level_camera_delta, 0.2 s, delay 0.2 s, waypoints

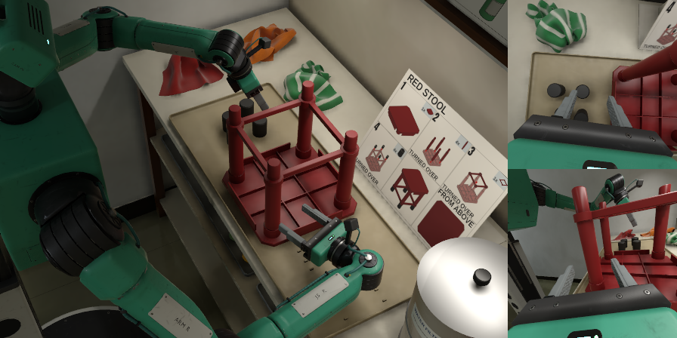R 94 1255 1029, -72 0 69, 69 0 72, 71. L 12 1221 1421, 39 91 15, 35 0 -94, 58. Base. Camera 1378, 0 73 69, 100 0 0

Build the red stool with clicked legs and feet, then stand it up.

R500500500500500500500 L494558524500503500500 B500500500
